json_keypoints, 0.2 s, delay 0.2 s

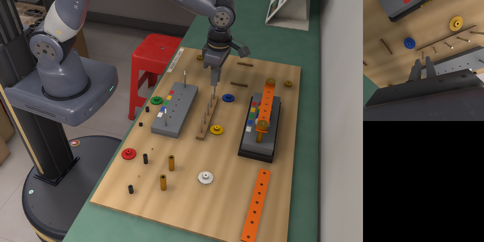R 544 142 905, -1 0 -100, 0 -100 0, 15. Base. Camera 773 -647 1521, -29 66 -70, 92 40 0
{"arm": {"points": [544.9, 141.6, 1025.1, 544.1, 159.2, 905.1, 544.1, 124.4, 905.1]}, "base": [0.0, 0.0, 0.000]}

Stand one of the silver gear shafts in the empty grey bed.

{"arm": {"points": [545.8, 142.7, 999.5, 545.0, 160.2, 879.5, 544.9, 125.4, 879.5]}}
